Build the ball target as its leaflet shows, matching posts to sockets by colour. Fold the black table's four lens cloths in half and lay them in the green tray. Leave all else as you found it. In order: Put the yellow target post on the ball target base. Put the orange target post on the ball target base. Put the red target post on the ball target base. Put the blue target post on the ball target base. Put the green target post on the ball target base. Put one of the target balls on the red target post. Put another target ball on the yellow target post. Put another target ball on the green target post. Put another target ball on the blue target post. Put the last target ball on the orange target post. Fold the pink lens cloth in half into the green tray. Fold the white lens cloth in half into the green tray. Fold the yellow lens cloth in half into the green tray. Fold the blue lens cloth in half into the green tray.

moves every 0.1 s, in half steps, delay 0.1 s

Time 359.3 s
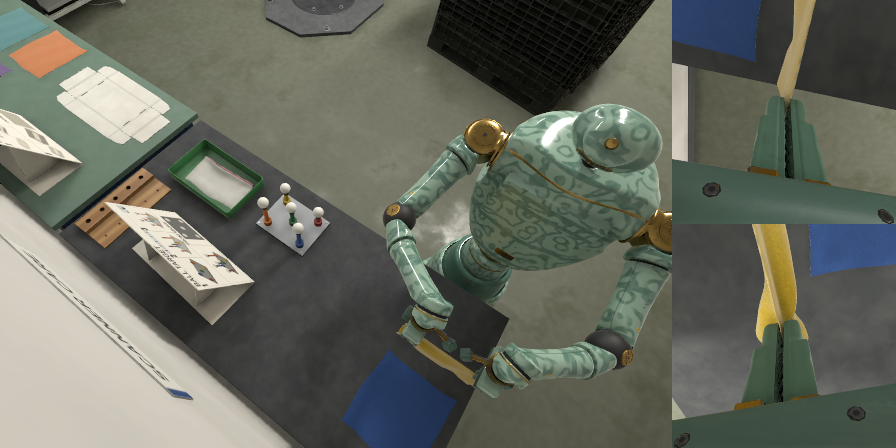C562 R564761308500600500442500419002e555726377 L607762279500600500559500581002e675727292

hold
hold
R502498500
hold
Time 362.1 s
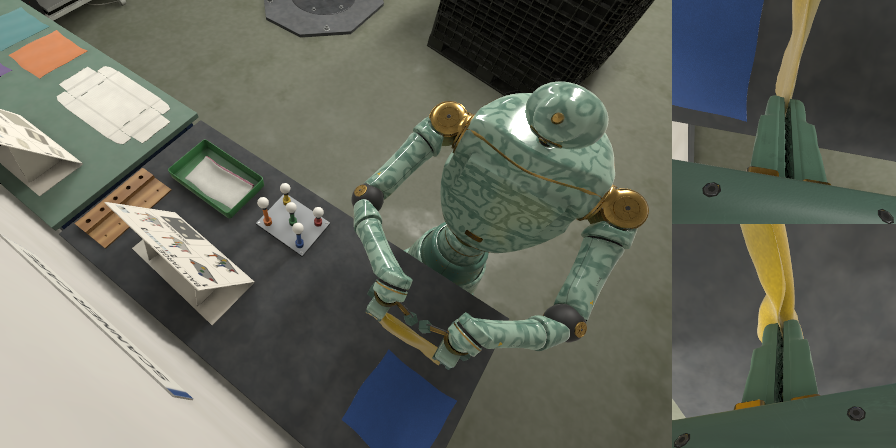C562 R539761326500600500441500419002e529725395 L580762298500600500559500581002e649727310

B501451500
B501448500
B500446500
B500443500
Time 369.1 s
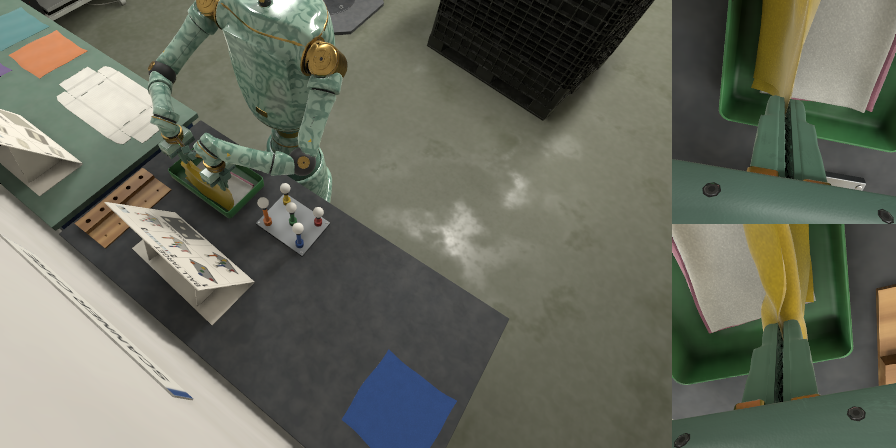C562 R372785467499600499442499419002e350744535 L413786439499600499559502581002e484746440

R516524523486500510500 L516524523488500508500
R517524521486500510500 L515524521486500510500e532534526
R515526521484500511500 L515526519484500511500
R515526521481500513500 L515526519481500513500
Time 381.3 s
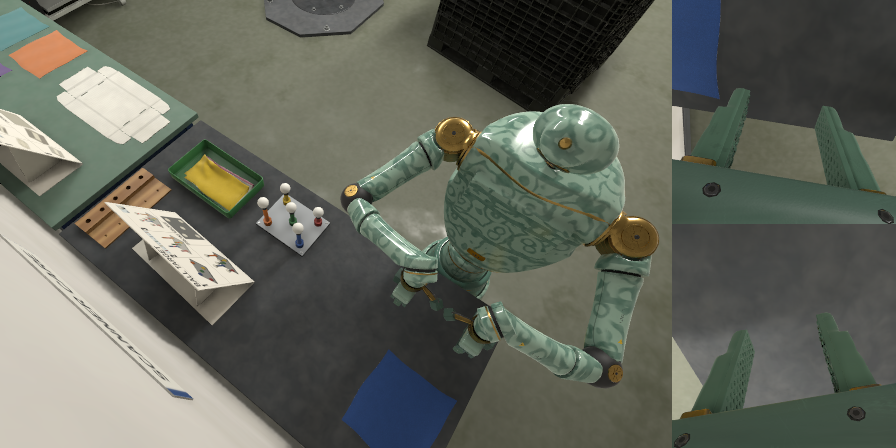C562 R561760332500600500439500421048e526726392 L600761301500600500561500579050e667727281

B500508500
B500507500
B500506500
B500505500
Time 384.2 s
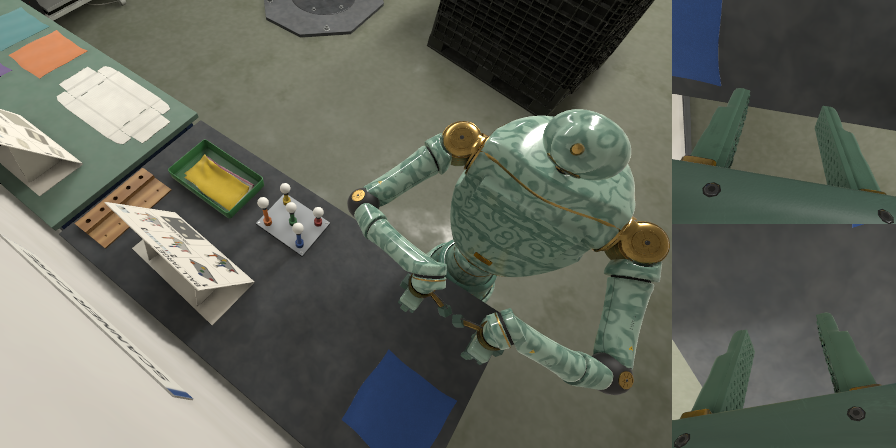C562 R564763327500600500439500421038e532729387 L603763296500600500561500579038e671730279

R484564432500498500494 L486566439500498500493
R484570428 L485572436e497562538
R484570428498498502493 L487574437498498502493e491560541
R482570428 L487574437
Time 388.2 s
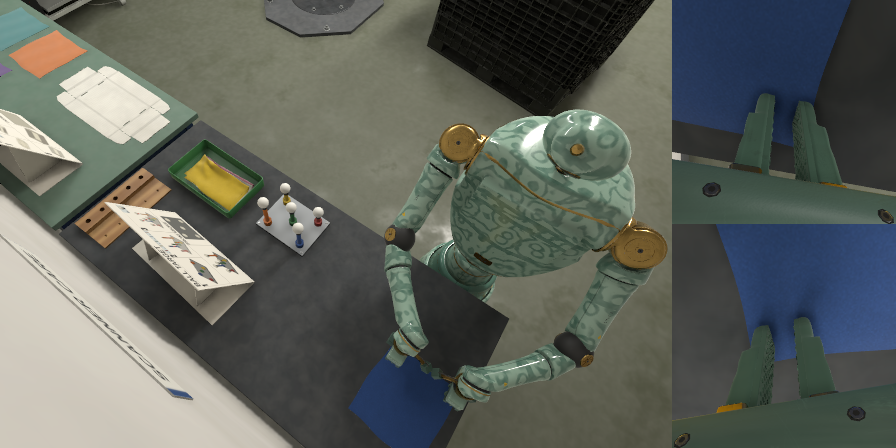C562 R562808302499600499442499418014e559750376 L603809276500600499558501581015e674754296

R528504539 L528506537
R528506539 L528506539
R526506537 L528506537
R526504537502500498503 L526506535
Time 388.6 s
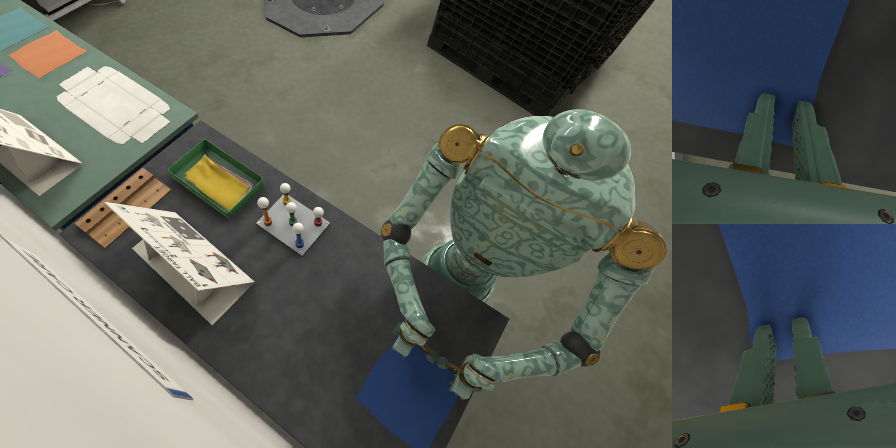C562 R567808309499600499442499419014e557754382 L608809282499600499558501581015e680757297

R523504532 L523506532
R519506528 L519504528
R515506521 L517504521
R511504516 L512506514
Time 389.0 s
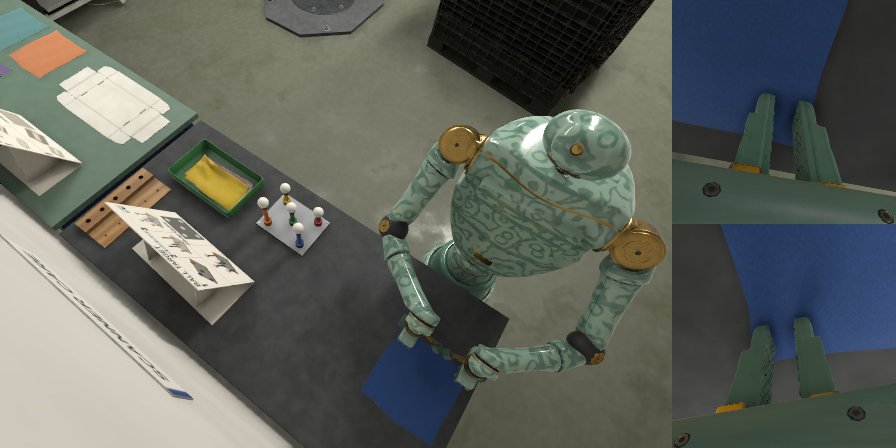C562 R571808314500600499442499419017e557755386 L612809287500600499558501581015e683758298

R508504512 L508506510
hold
hold
hold
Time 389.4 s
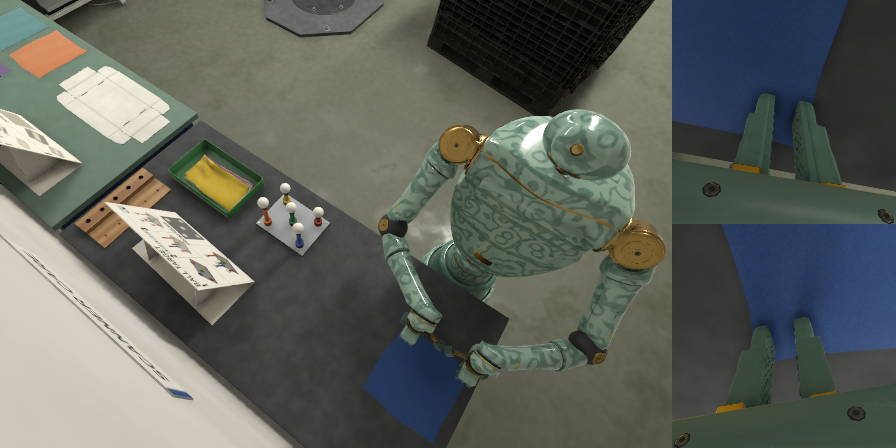C562 R572808316500600500442499419017e556756387 L613809289500600499558501581015e685758298

R501488504 L503488505
R502470502502500498503 L501470504502500498505
R493454493 L493454493
R483454481500502500509 L485454479502502500510
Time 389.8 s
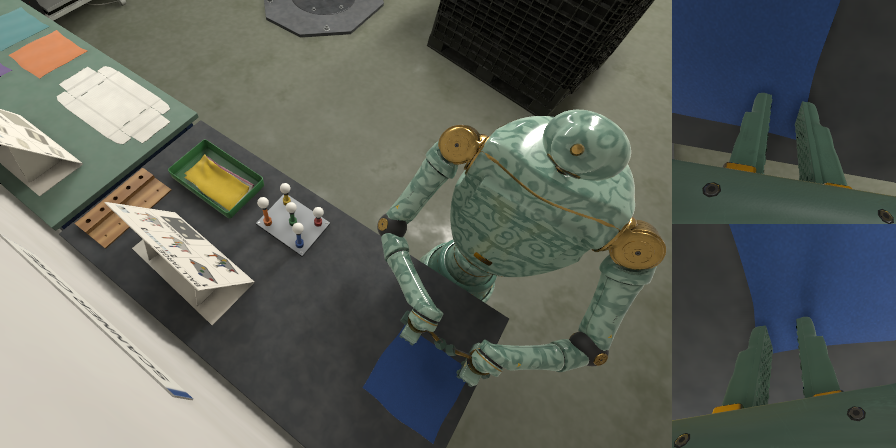C562 R572803316500600500442500419020e555754386 L613804289500600500558500581020e684757296

R470466464 L474464461
R462478453500500500509 L464476449500500498509
R457482446 L461482442
R454482447500500500508 L461482442500500500507
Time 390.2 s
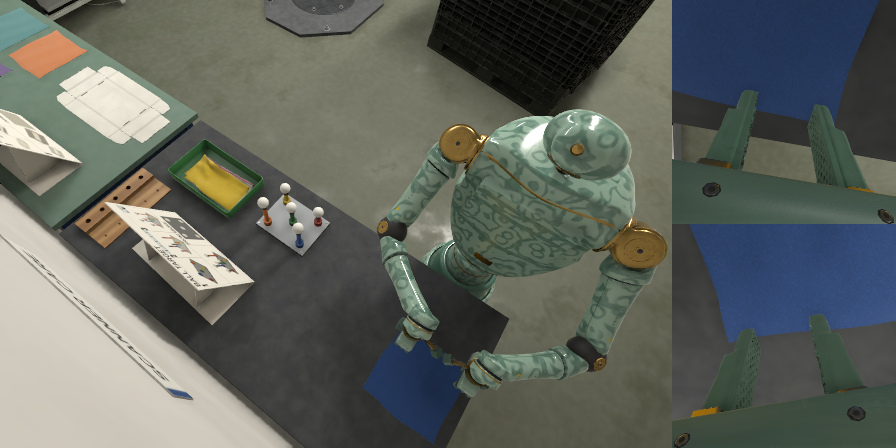C562 R566797308500600500442500419038e554750381 L607799280501600501559499581039e678753293

R460482450 L465482447
R465484455500500502503 L468484454500500502504
R471488467 L474488463
R478492476 L482492475
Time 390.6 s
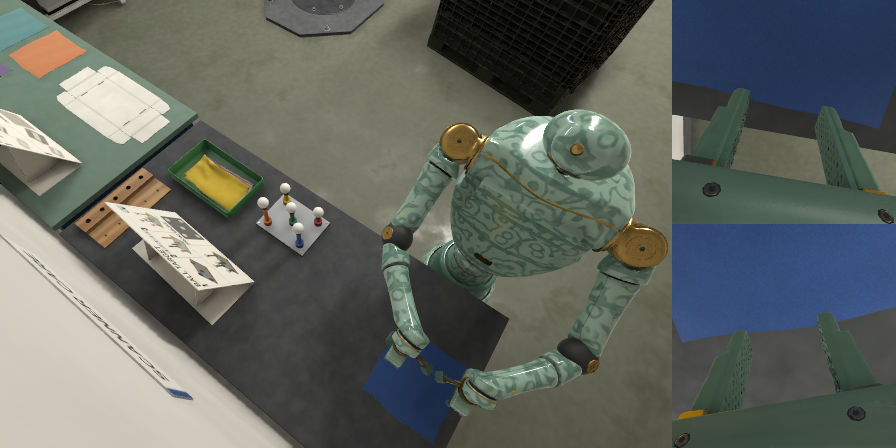C562 R557794298500600501442501419049e556741370 L599795269501600502559498581050e667746291

R490494488498500500500 L490496488
R496498497
R500500500
hold
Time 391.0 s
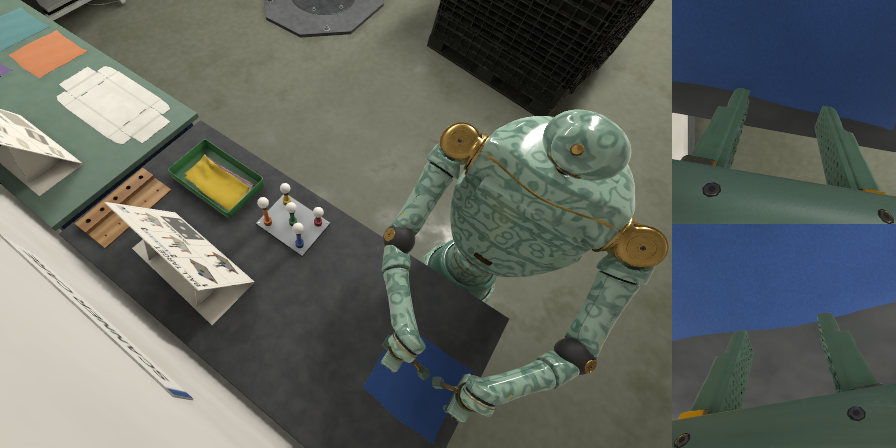C562 R555794296501600501442501419049e557740368 L598795267500600501559499581050e666745291

R500502500 L502502500
R500518500 L500518498498500500500
R502538500 L501538496
R502548500498500502500 L501548496498500500500
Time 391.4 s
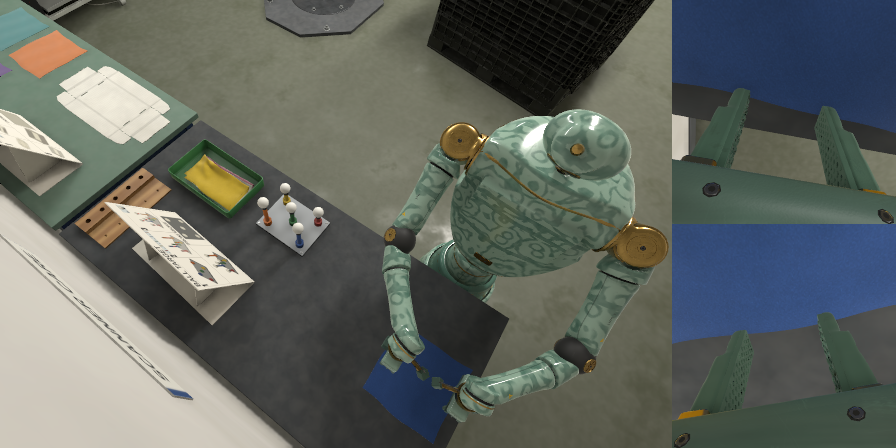C562 R555798296500600501441501419049e558741368 L598799267500600501559499581050e665746291

R502546498 L501546496
R502538498 L500538498498500502500
R500530500 L500530498
R500516500 L500516498
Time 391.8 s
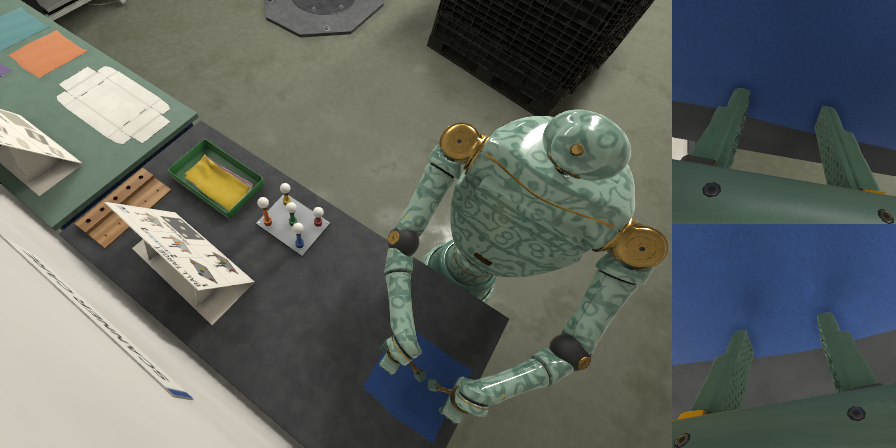C562 R556806295500600500442500419049e560742368 L598807266500600500559500581050e665748293

L500506500
R502500500
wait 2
R500502502 L502500500
R500504502 L502504500
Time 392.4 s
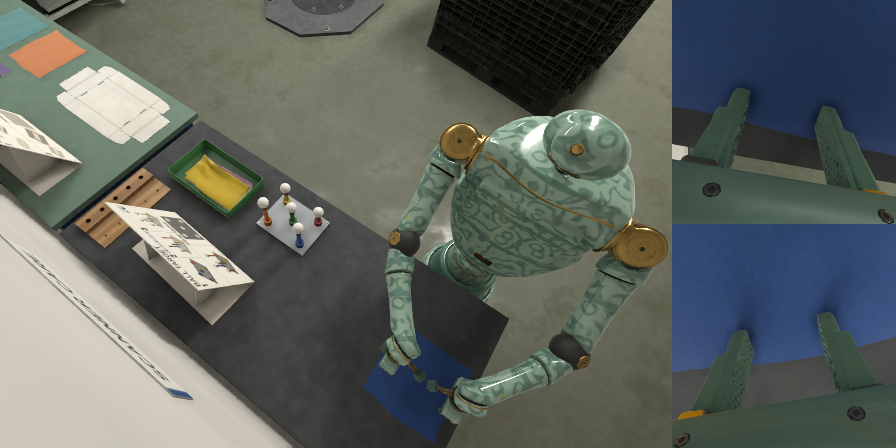C562 R556807295500600500442500419049e561742367 L598808266500600500559500581050e665748294

R500506502 L500506500
R500506500 L500506502
R500506500 L500506500
L500506500
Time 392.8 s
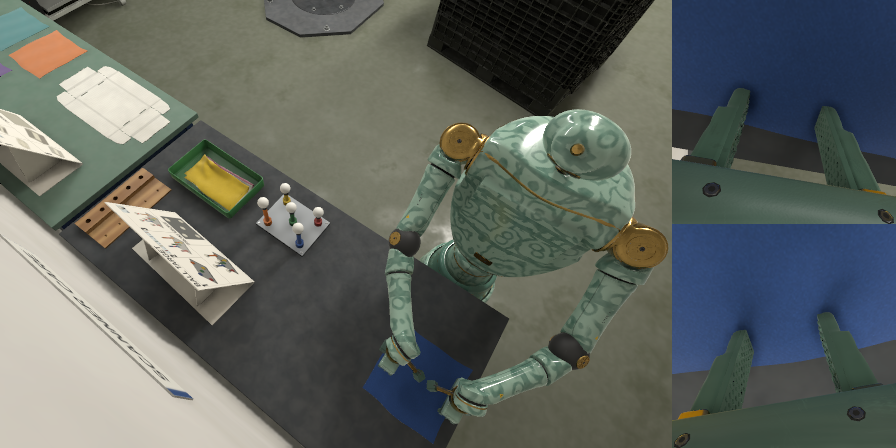C562 R556808296500600500442500419049e561742367 L598809266500600499559501581050e664748294

R500506500 L500508500
hold
L500508500500498500497
L500508500500498500490
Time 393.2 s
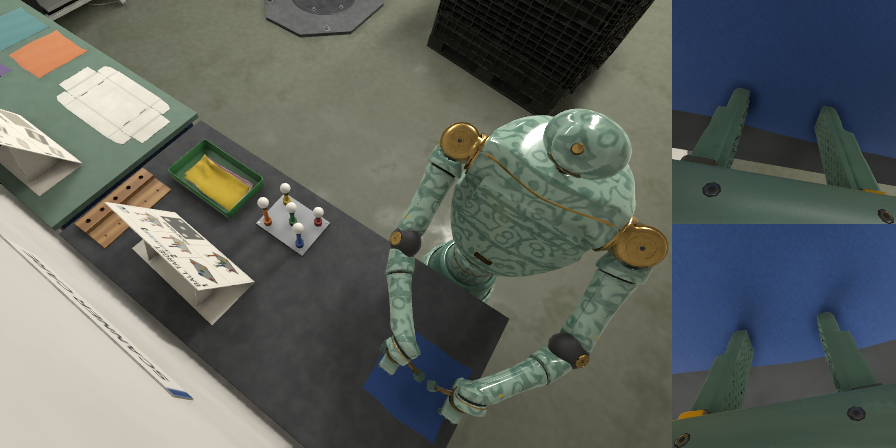C562 R556808296500600500442500419049e561742367 L598810266500600500559500581049e664748294

L500506500
L500506500498500502509
hold
hold
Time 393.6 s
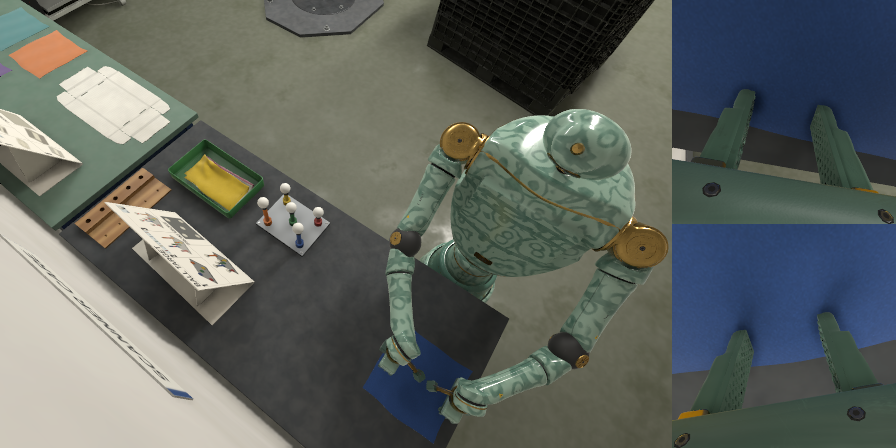C562 R556808296500600500442500419049e561742367 L598809266500600499558500581049e664748294

L500508500500500500500
hold
R500506500500500500494 L500506500500500500493
hold
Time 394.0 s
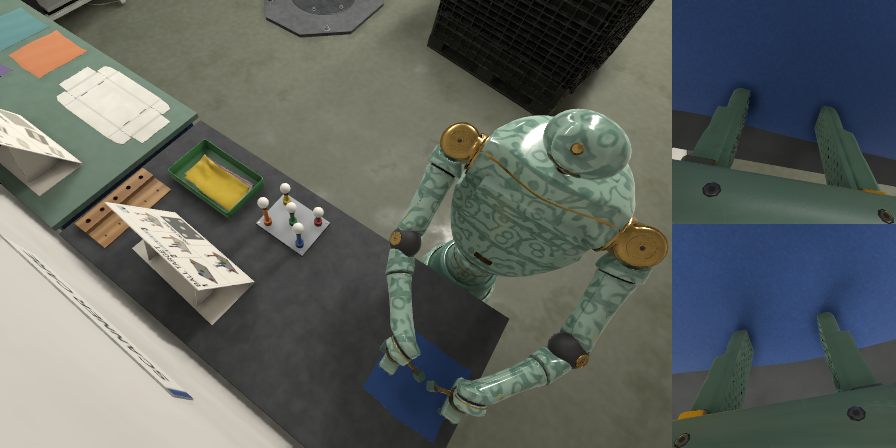C562 R556808296500600500442500419049e561742367 L598810266501600500558500581050e664748294

L500504500
hold
R500506500500500500494 L500506500500500502494
hold
R500504500500500500493 L500506498500500500494
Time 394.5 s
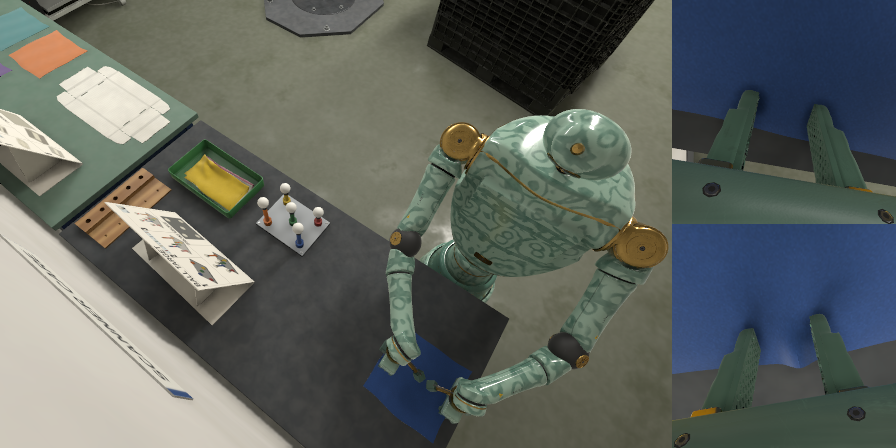C562 R556808295499600500442500419039e561742367 L598810266500600500558500581037e664748294

hold
R500506502500500500495 L500504498498500500494
hold
hold
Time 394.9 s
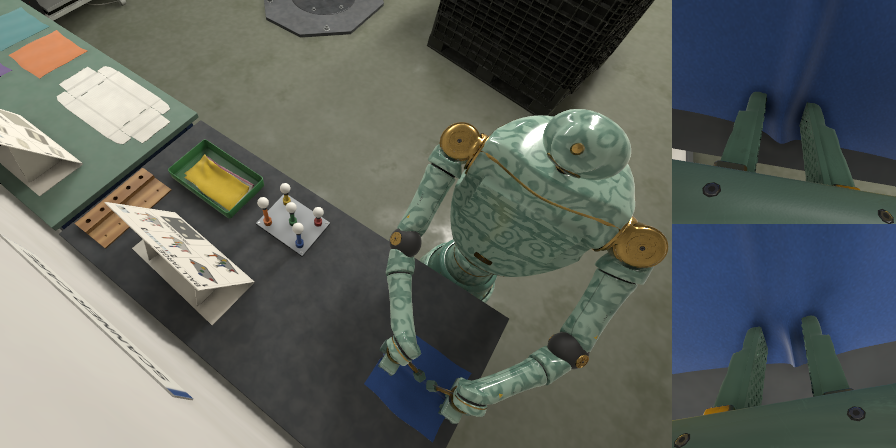C562 R556808295499600500442499419028e561742367 L598810266501600500558500581027e664748294

L500506500
R500508502500500498493 L500506498500500502494
hold
R500506502500500500494 L500506498500500500494
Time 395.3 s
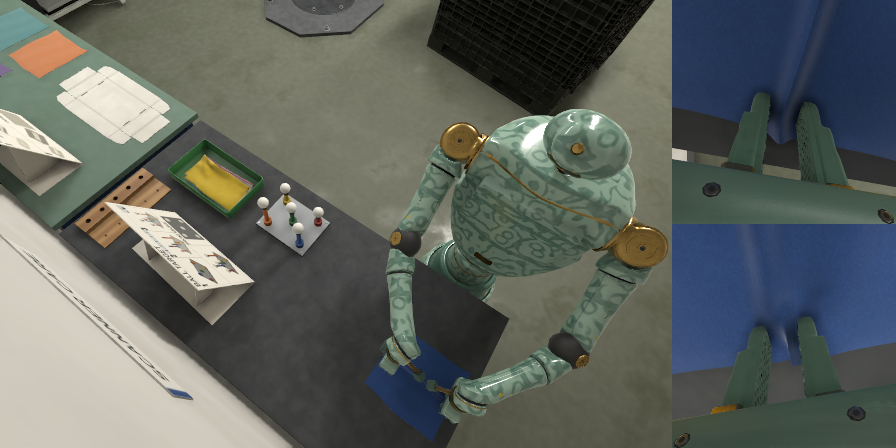C562 R556808295500600500442499419021e561742367 L598810266500600500558500581021e664748294

hold
R500506502500500500494 L500506498498500500494
hold
R498508502500500500497 L500504498500500500497
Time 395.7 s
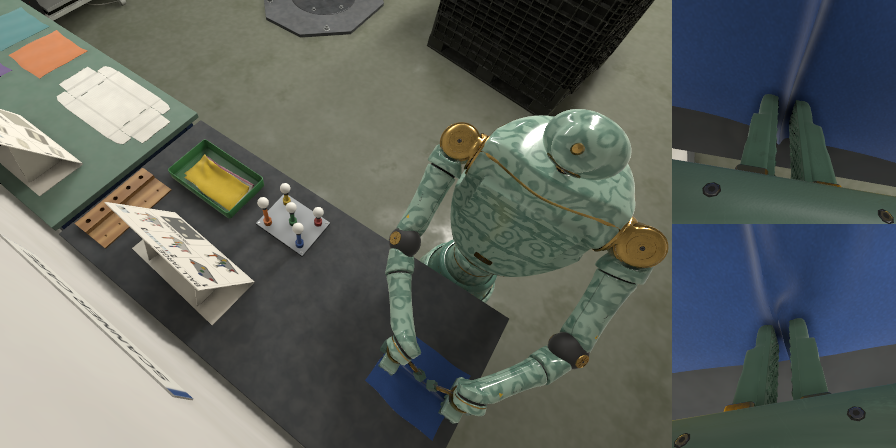C562 R556808295499600499442499418010e561742367 L598810266500600499559500581011e664748294

hold
R498506502 L500506498500500500495
R498506502502502500500
R498506502502502500495
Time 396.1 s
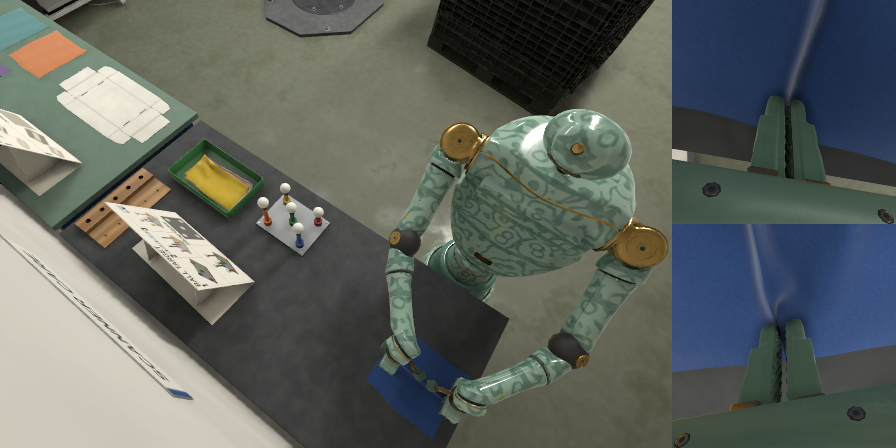C562 R556808295500600499442499418006e561743367 L598810266500600500559500581002e664748294

hold
hold
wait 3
R500494502 L500490500
R500478502 L500476500
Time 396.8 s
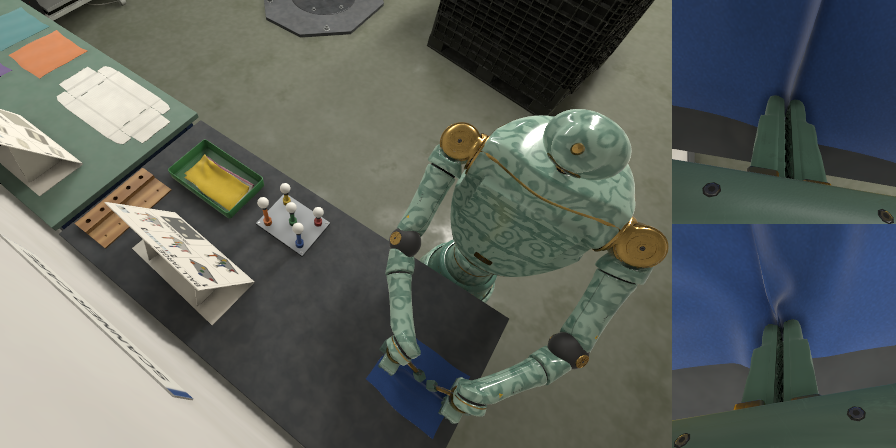C562 R556808295500600499442499419002e561742367 L598809266500600500559500581002e664748294

R498458502500500500500 L502456498
R500444502 L502444500
R500440502 L502440500
R500442500 L500442500
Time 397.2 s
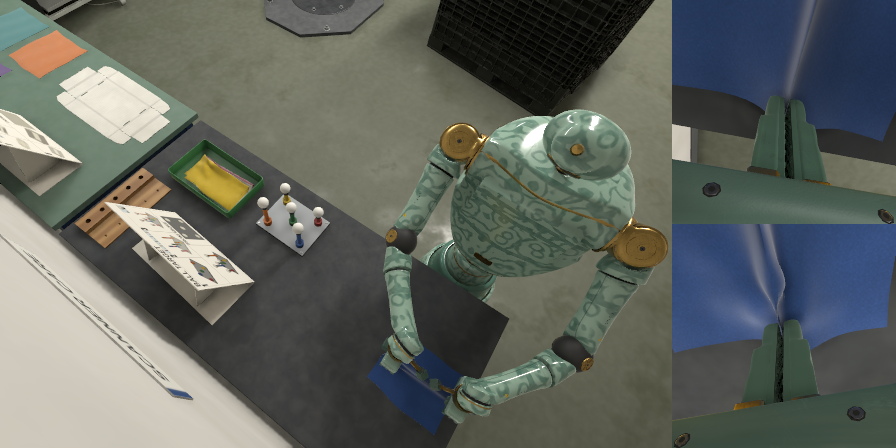C562 R556799296500600499442499419002e559742368 L598800266500600499559501581002e665747292

R500442498 L500442502
R500440500 L500442502
R502442502 L502442502
R502442500 L502442502
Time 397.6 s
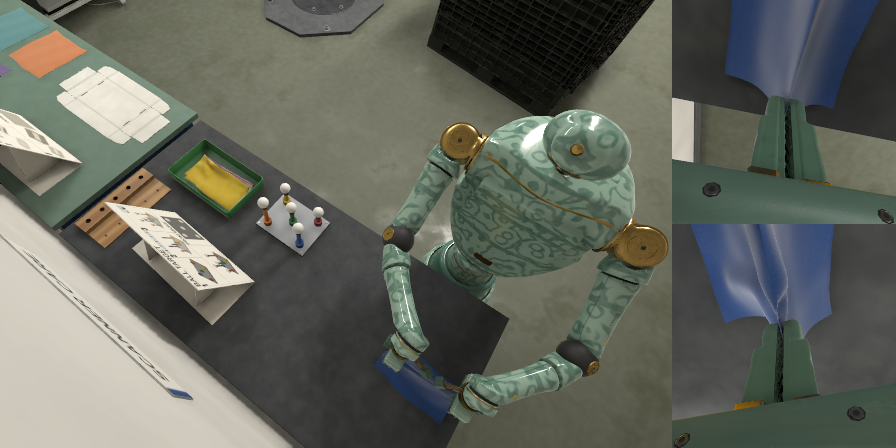C562 R556786295500600499442499419002e556739368 L598788266500600499559501581002e666743289

R502442500 L502442502
R502442502 L502442502
R503442505 L503442505
R505444507 L505442507500498500500
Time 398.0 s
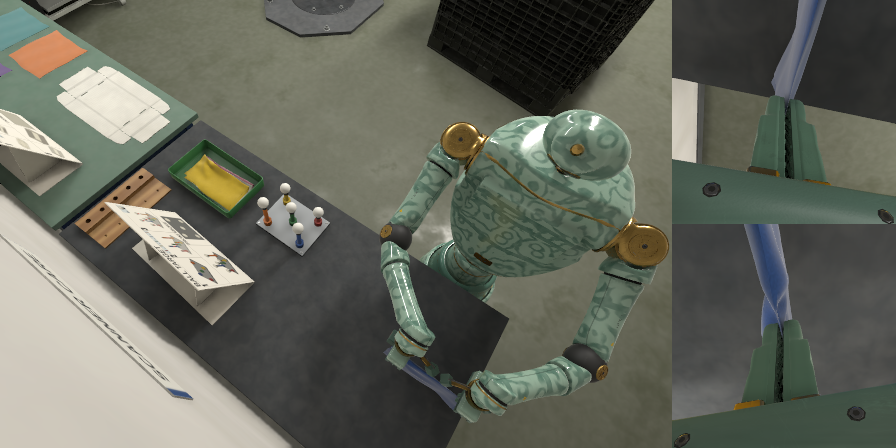C562 R556774296500600499442499419002e553735367 L598776266500600499559501581002e666738285

R505446507 L505446509
R505452507 L505452507
R505464507 L505464507
R503474505 L503474505e507470485
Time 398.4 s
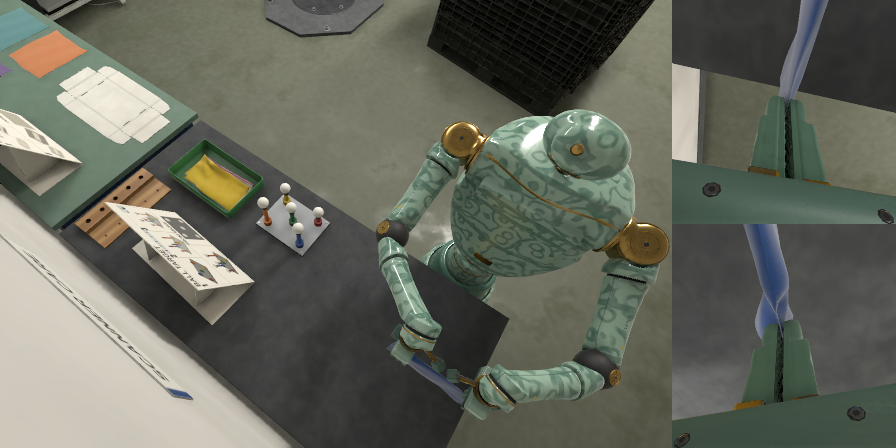C562 R557764297500600499442499419002e550730367 L599765268500600499558501581002e667731281

R502486502 L502486502
hold
hold
hold
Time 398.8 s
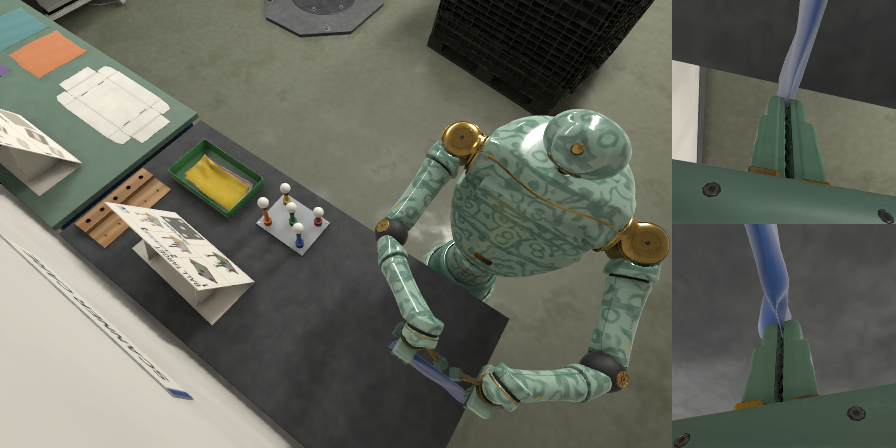C562 R557761297500600499442499419002e549727366 L599763268500600499558500581002e668727279

hold
L502498502 B500498500
B500494500
B500490500
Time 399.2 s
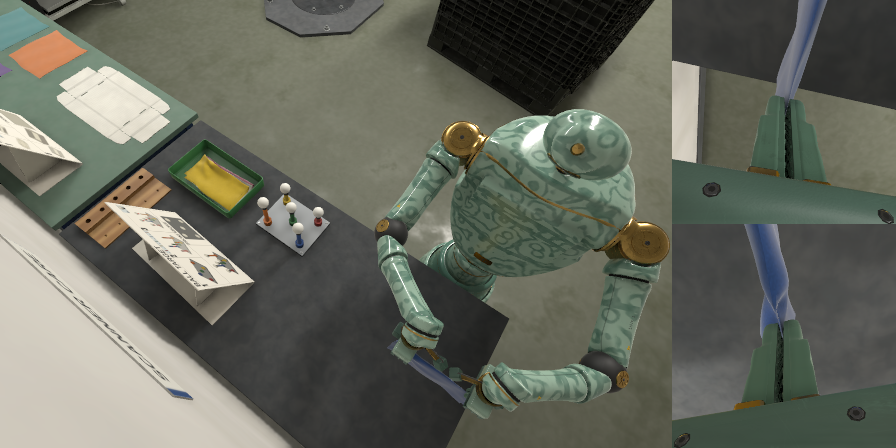C562 R557761297500600499442499419002e548727367 L599763268500600499558501581002e668727279

B500486500
B500481500
B500477500
B500473500
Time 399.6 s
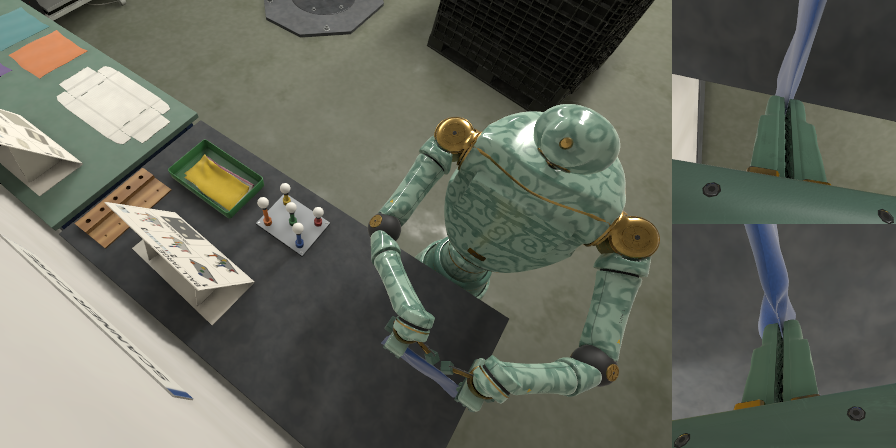C562 R551761302500600499442499419002e542727372 L593763273500600499558500581002e661727284

B500469500
B500465500
B500462500
B500458500
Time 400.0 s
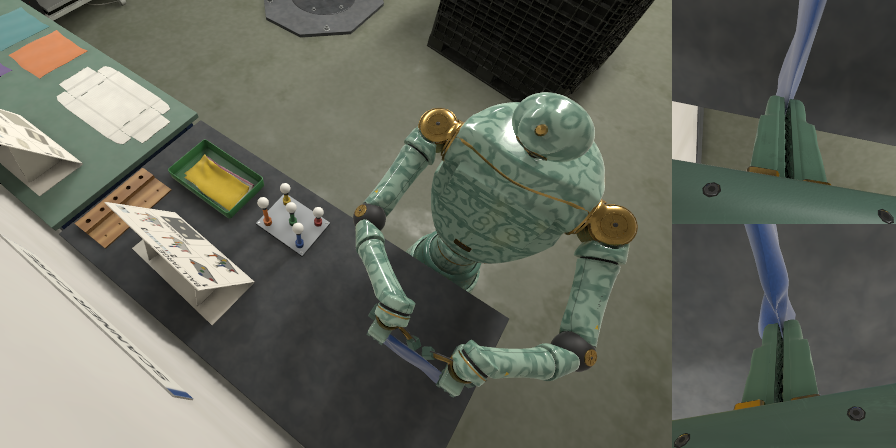C562 R541761310500600499442499419002e534727378 L583763281500600499558500581002e653727290

R500498502 B501454500
B501451500
B500448500
B500445500
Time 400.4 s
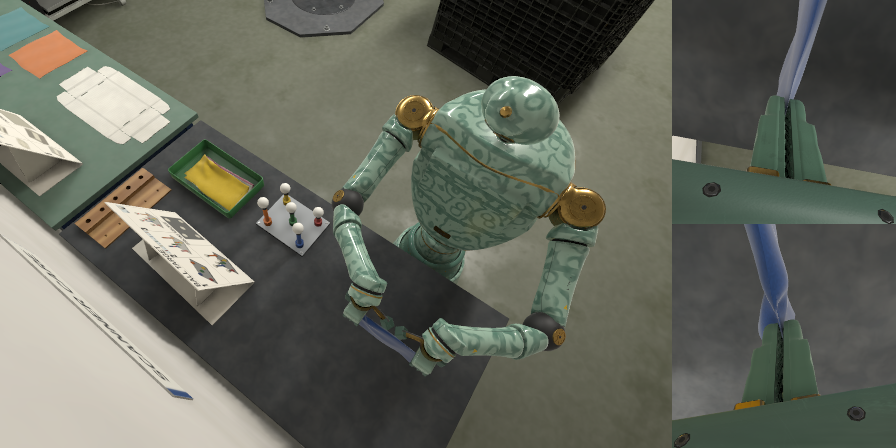C562 R525761322500600499442499419002e519727389 L567763293500600499558500581002e638727302

B500442500
B500440500
B500438500
B500436500
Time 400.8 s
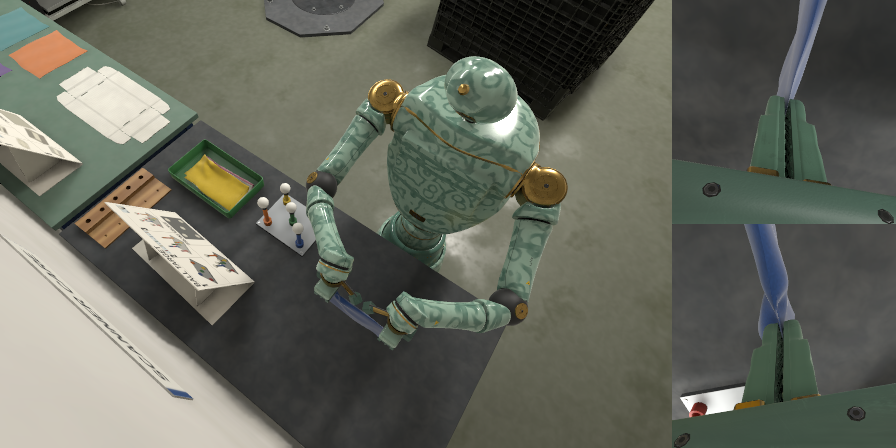C562 R503761339500600499442499419002e495727408 L545763310500600499558500581002e614727320

B500434500
B501433500
B501431500
B500430500
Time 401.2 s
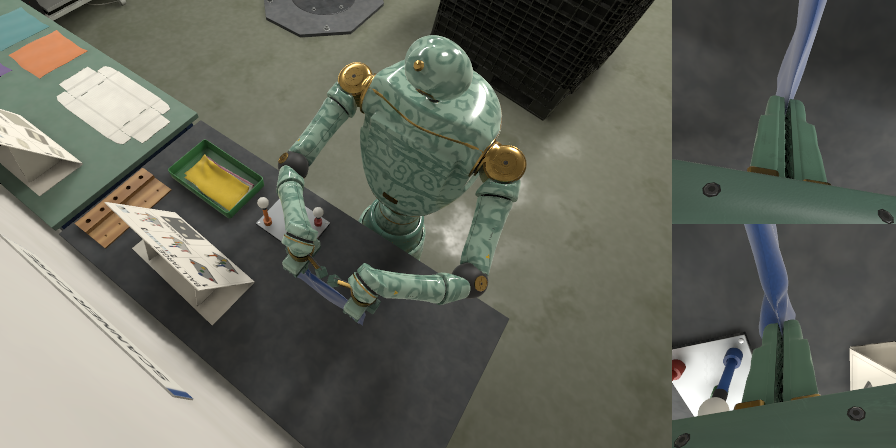C562 R481761356500600499442499419002e472727425 L523763327500600499558500581002e591727338

B500430501
B500430500
B500429500
L500500500 B500429500
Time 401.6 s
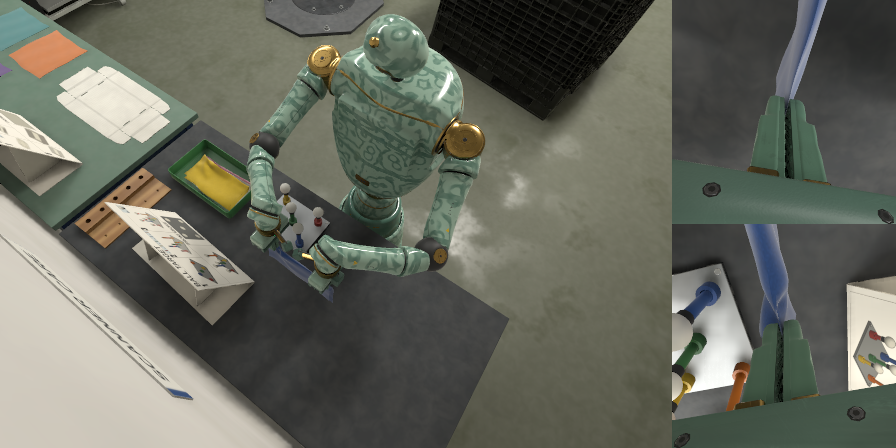C562 R458761374500600499442499419002e449727443 L500763345500600499558501581002e568727356

B501429500
B501430500
B500431500
B500433500
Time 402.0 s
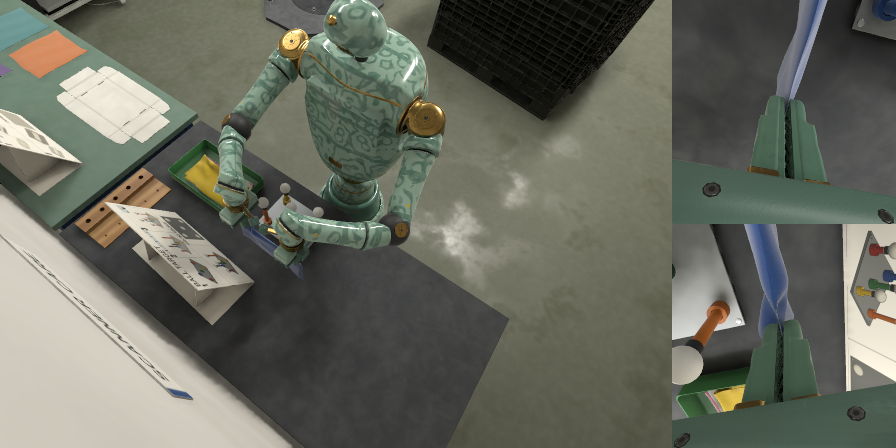C562 R434761392500600499442499419002e425727461 L476763363500600499558500581002e545727374

B500434500
B500435500
B500437500
B501440500
